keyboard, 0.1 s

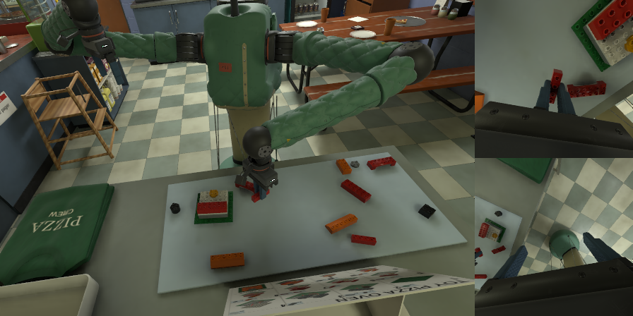R -450 330 818, 0 100 0, -73 0 68, 110. L 25 636 536, 0 100 0, -59 0 81, 14. Base. Camera 715, -5 66 75, 100 8 0

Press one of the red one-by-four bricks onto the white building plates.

L> a14 r3 w2 q4 x14
